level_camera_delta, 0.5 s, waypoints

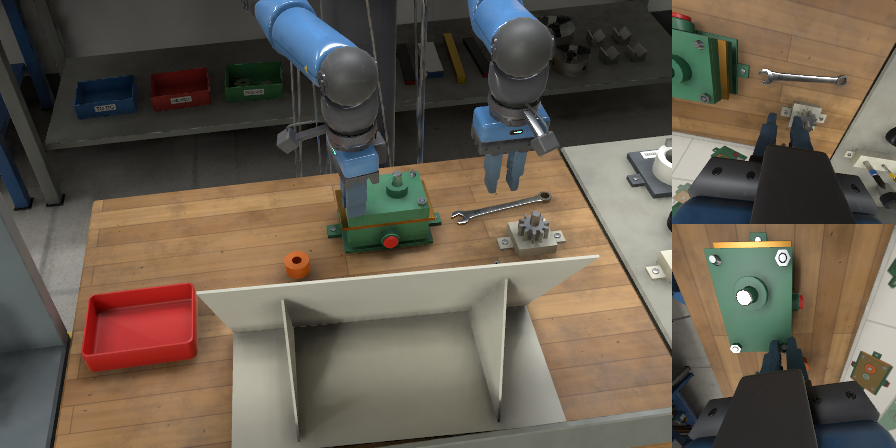R -4 749 810, 1 100 0, 29 0 -96, 12. L 216 730 832, 0 100 -1, 99 0 14, 22. Base. Camera 839, -3 70 72, 100 4 0

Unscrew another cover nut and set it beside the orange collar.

R499499499499368500488 L500500500 B500500500
